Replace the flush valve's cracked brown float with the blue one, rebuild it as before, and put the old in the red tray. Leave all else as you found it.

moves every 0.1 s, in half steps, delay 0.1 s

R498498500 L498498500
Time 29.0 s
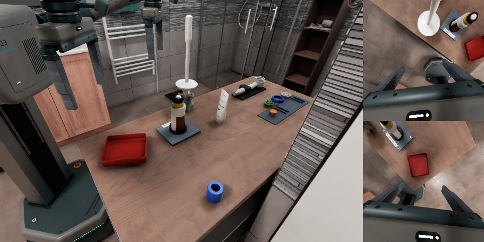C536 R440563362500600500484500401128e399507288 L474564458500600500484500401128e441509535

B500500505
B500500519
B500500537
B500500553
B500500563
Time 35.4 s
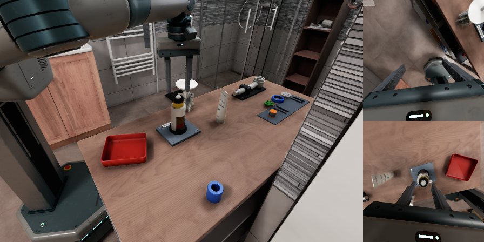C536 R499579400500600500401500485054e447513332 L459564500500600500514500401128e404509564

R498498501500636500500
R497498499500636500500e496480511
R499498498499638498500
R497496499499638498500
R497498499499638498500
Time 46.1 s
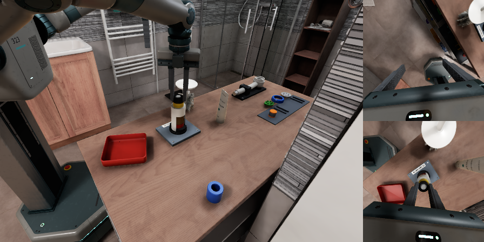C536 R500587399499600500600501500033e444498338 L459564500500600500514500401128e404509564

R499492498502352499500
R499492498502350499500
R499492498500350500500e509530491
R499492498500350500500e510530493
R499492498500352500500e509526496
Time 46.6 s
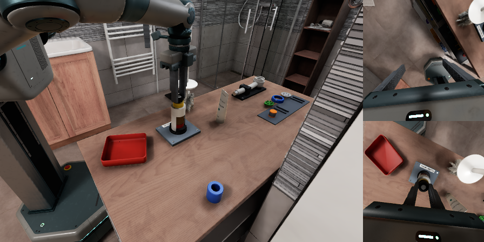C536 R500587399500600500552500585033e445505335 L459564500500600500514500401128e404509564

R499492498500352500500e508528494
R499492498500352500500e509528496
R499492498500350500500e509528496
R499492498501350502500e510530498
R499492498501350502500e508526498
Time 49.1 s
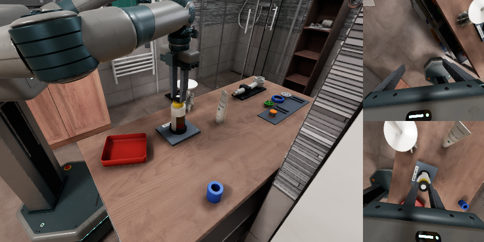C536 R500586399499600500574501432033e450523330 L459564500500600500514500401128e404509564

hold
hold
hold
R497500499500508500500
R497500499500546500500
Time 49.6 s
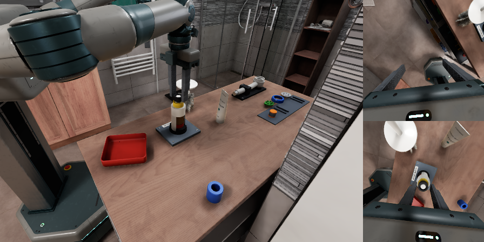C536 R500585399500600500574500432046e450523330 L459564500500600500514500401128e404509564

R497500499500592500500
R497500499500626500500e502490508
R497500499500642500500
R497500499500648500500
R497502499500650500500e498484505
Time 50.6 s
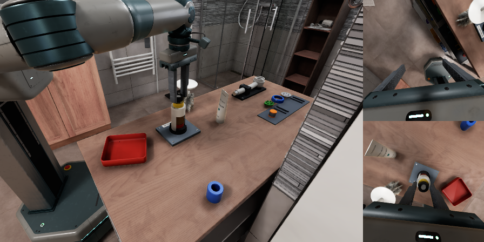C536 R500586399500600500428500430046e449518331 L459564500500600500514500401128e404509564

R498496501500650500500
R497498499500650500500
R497498499499648498500
R497498499499648498500e498480510
R497498499499648498500
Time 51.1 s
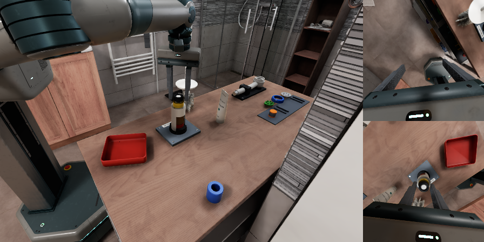C536 R500586399500600500407500536046e448513332 L459564500500600500514500401128e404509564

R497496499500650500500
R497498499500650500500e495474513
R497498499500650500500
R498498501499648498500
R497498499499648498500
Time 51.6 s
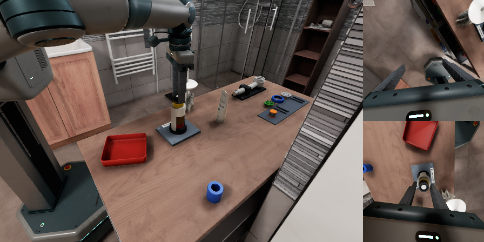C536 R500586399500600500474500597046e447509333 L459565500500600500514500401128e404509564

R497498499499650498500
R497498499500650500500e494474516
R497498499500650500500
R497496499500648500500
R497498499500648500500
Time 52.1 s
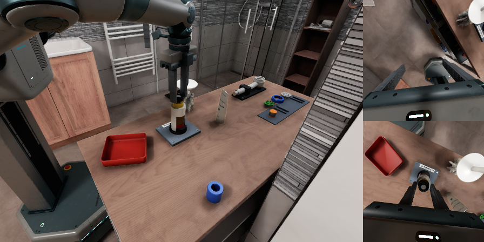C536 R500586399500600500570500571046e445503335 L459564500500600500514500401128e404509564

R499498498499648498500
R497498499499642498500e494468525
R497498499499604498500
R497498499500558500500
hold
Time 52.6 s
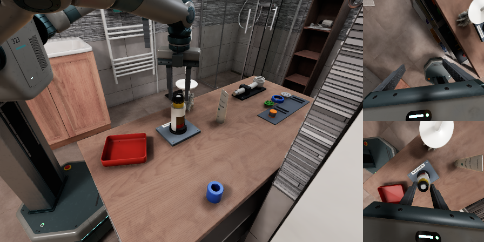C536 R500586399500600500598500481046e443496339 L459564500500600500514500401128e404509564

R499498498500506500474
hold
R497498499500500500500
hold
R499498498500492500500
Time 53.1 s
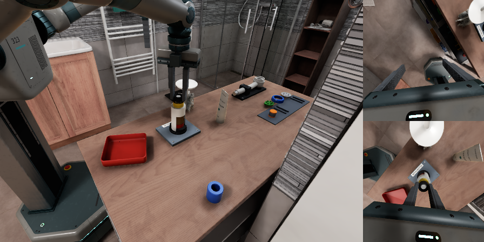C536 R500586399500600500596500471033e443496339 L459564500500600500514500401128e404509564

R500496500500454500500
R500496500500408500500
R500494500500372500500
R499492498500356500500
R499492498500352500500e510532489
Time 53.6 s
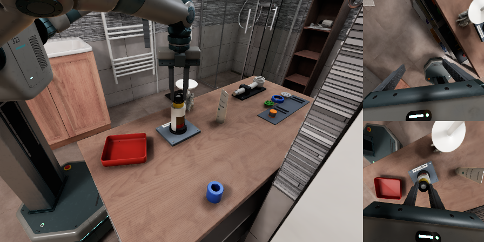C536 R500586399500600500598500519033e444499338 L459564500500600500514500401128e404509564

R499490498500350500500e509530491
R497490499500350500500e510530493
R497490499500350500500e512534492
R497490499500350500500e513534494
R497490499501350502500e512530497
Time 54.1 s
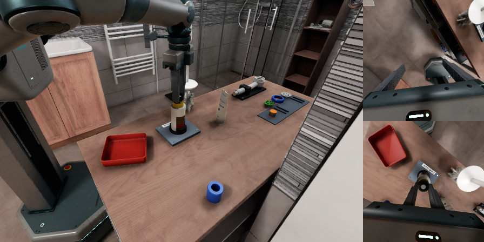C536 R500586399500600500533500594033e445505334 L459564500500600500514500401128e404509564

R497490499500350500500e510528498
R497490499500352500500e511526499
R497490499500352500500e508526498
R499490498500352500500e509526500
R499490498500350500500e509526500
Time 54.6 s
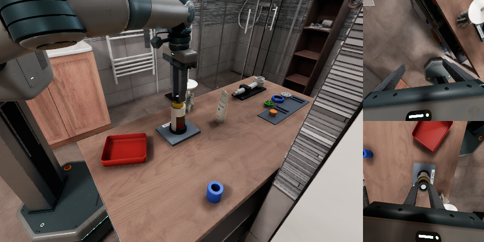C536 R500586399500600500436500577033e447510332 L459564500500600500514500401128e404509564

R498490496500350500500e509524500
R498490496500350500500e506520499
R498490496500350500500
R498490496500352500500
R498490496500352500500
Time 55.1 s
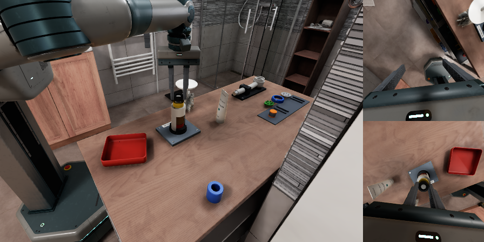C536 R500586399500600500402500483033e448515331 L459565500500600500514500401128e404509564

R499490498500352500500
R501490497500350500500e508518507
R501490497500350500500e509516509
R501490497500350500500e506510508
R501490497499350498500
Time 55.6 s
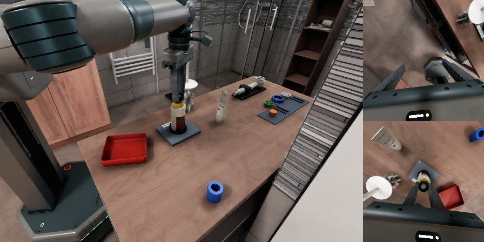C536 R499586399499600501465500406033e449519330 L459564500500600500514500401128e404509564

R501490497499352498500
R501490497499352498500
R499494498499358498500
R499502498500396500500
hold
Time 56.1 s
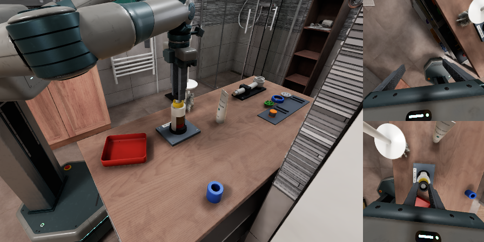C536 R500584399500600500561500421033e449522330 L459564500500600500514500401128e404509564

R499500498500478500500
hold
hold
hold
R497474499
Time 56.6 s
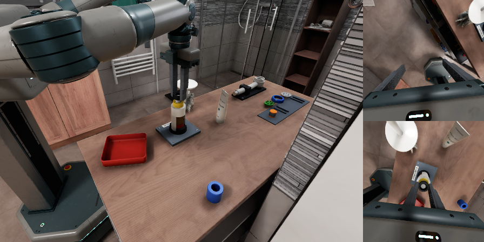C536 R500585399500600500574500433033e450524330 L459564500500600500514500401128e404509564

R496450497500504500500e497472508
R493438490500506500500e492466502
R484450481500508500500
R472490464500510500500
R463532449500512500500
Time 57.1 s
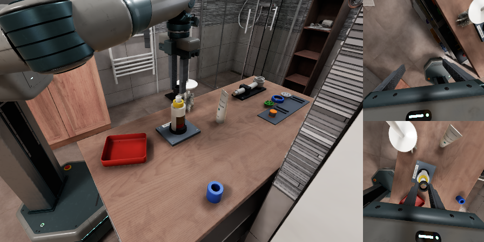C536 R499576397500600500572500430033e448519330 L459565500500600500514500401128e404509564

R456574434500516500500
R449598424500518500500
R446610422500520500500
R444616422501520502500e460556419
R451624433501522502500
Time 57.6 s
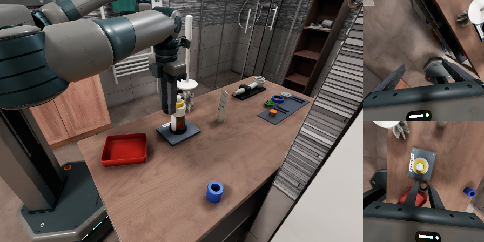C536 R490592384500600500563500423033e443526315 L459564500500600500514500401128e404509564

R461630445500520500500
R473628466500518500500
R486614484500514500500
R493590494500510500500
R497564499
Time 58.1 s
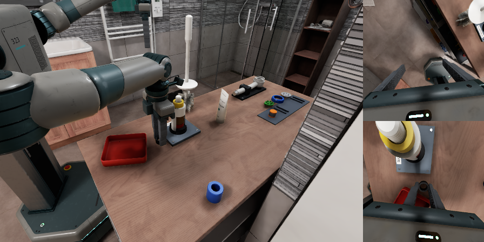C536 R484618375500600500553500415033e437538305 L459564500500600500514500401128e404509564

R498536501
hold
R498504501
hold
hold
R497504499500500500521
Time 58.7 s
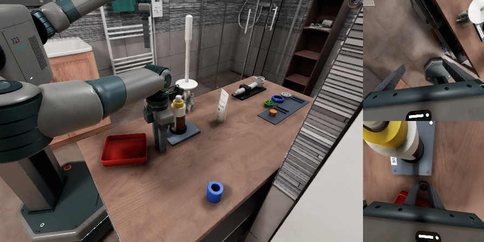C536 R484624375500600500552500414033e438542305 L459564500500600500514500401128e404509564

hold
hold
hold
R498486501500500500506
R498462501
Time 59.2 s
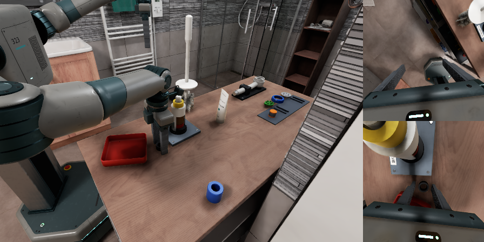C536 R484624375500600500552500414054e438543305 L459564500500600500514500401128e404509564

R503428505e503464505
R506392513500502500500e506446513
R515372528e515436528
R526366545500504500500
R538372562
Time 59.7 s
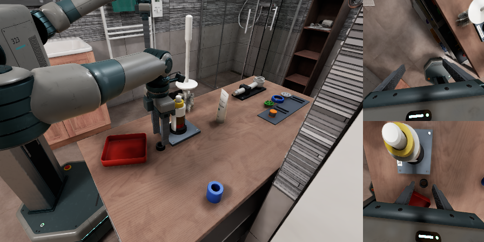C536 R485610377500600500551500414060e438535306 L459564500500600500514500401128e404509564

R545382574
R551390580500502500500
R551398580
R545416572499504498500
R534444559
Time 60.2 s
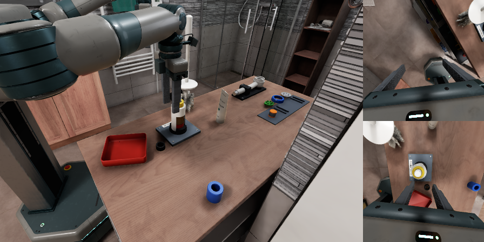C536 R494587391499600500549500413060e446524321 L459565500500600500514500401128e404509564

R524486542e520488552
R513532523
R507560510
R501568502
R500554500
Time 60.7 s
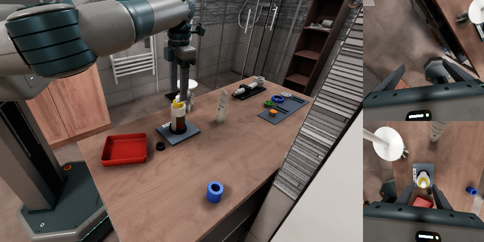C536 R500585399500600500548500412060e449522330 L459564500500600500514500401128e404509564

R497532499
hold
hold
R497498499500500500475
hold
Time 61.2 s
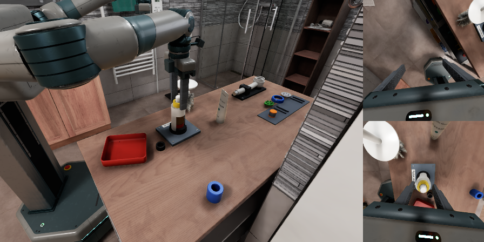C536 R500592399500600500548500412060e450526330 L459564500500600500514500401128e404509564

hold
hold
hold
R498498501502500499496
hold
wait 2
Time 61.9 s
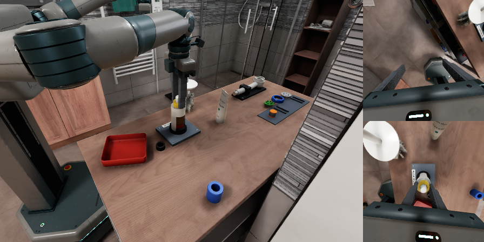C536 R500592399500600500548500412038e450526330 L459564500500600500514500401128e404509564

R497474499
R499446498500502500500
R499414498
R501402493498504501500
R507420481498506501500
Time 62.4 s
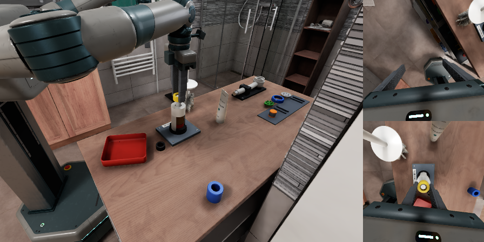C536 R500584399500600501548501412038e450523330 L459564500500600500514500401128e404509564

R515452466500508500500e492474497
R525504449500510500500e495504485
R534544431500514500500e494526472
R541578419499516498500e495546465
R544596411499518498500
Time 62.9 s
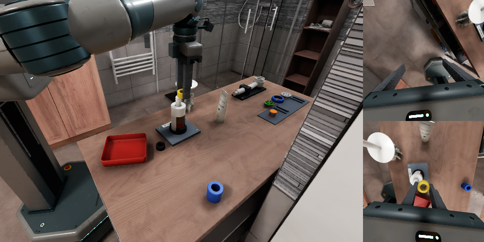C536 R504580391499600500542501409038e448520328 L459564500500600500514500401128e404509564

R543606413499518498500
R540614420500520500500
R530624437500520500500
R522630457499520498500
R510626478499516498500
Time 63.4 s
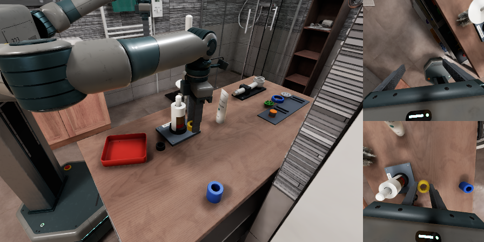C536 R513603375499600500529501404038e447531321 L459564500500600500514500401128e404509564

R502612490499514498500
R498586496
R497562499e507530510
R498534501e503516507
R498516501e504504509
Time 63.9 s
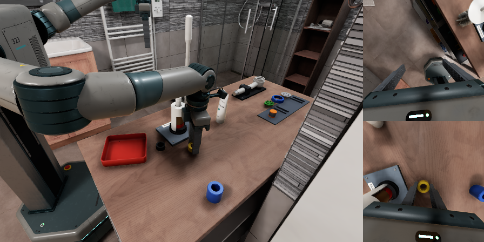C536 R514623373500600500522500402038e447542320 L459564500500600500514500401128e404509564

Re503502507
hold
hold
hold
R497502499500500500521
hold
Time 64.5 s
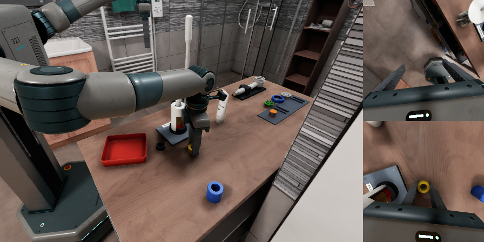C536 R514624373500600500522500402038e448542321 L459564500500600500514500401128e404509564

hold
R496496502
R496482502500500500516
R496460502
R498428501500496500500
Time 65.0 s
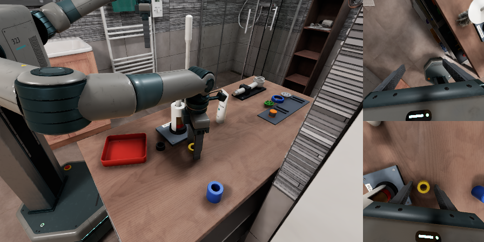C536 R514624373500600500522500402075e448542321 L459564500500600500514500401128e404509564

R498396501500492500500
R498372501500486500500
R495360503500484500500
R489358514500482500500
R479366534500482500500
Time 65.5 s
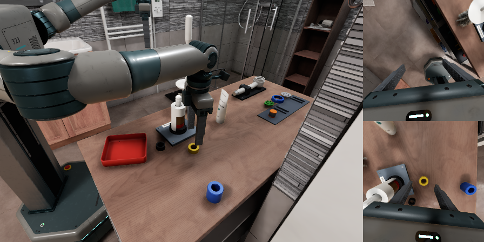C536 R514604373500600500528500404075e447534320 L459564500500600500514500401128e404509564

R464382561500482500500
R452406586500484500500e511446541
R444434601500484500500
R443458604500486500500
R448492591500486500500
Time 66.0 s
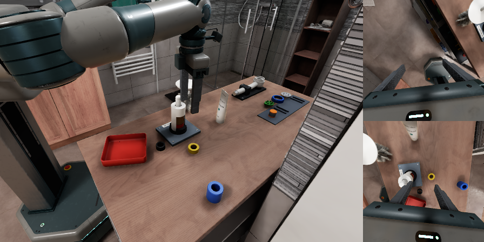C536 R508582385500600500539500408075e447522325 L459564500500600500514500401128e404509564

R460526570500486500500
R472564544501488502500
R484594523501490502500
R491600509
R495588503
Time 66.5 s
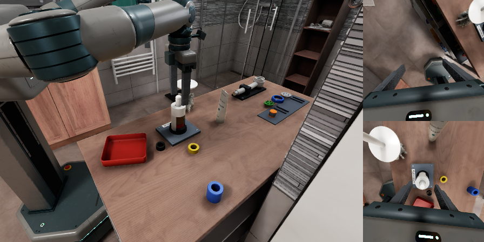C536 R500588399500600500547500412075e450524330 L459564500500600500514500401128e404509564

R497560499
R497532499
hold
hold
R497500499500500500475
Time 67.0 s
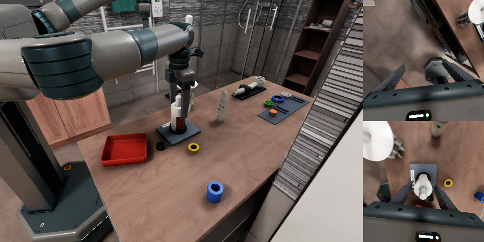C536 R500600399500600500548500412075e451531329 L459564500500600500514500401128e404509564

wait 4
R497498499500500500496
hold
hold
R497474499e502484508
R498444501e498466510
